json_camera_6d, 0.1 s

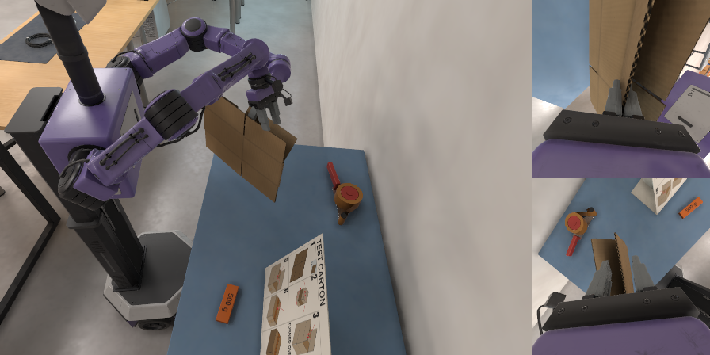R 15 -172 1000, 24 82 52, -69 52 -50, 38. L -55 -200 1142, -48 82 31, -54 1 -84, 7. Base. Camera 1054, 6 -65 -76
{"right": {"position": [0.015, -0.172, 1.000], "rotation": [0.681, 0.241, -0.692, -0.693, 0.519, -0.501], "gripper": 0.038}, "left": {"position": [-0.055, -0.200, 1.142], "rotation": [0.696, 0.572, -0.434, -0.535, 0.011, -0.845], "gripper": 0.007}, "base": [0.000, 0.000, 0.000]}

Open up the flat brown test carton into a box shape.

{"right": {"position": [0.015, -0.163, 1.011], "rotation": [0.681, 0.241, -0.692, -0.693, 0.519, -0.501], "gripper": 0.038}, "left": {"position": [-0.053, -0.202, 1.140], "rotation": [0.690, 0.575, -0.439, -0.558, 0.036, -0.829], "gripper": 0.000}, "base": [0.000, 0.000, 0.000]}
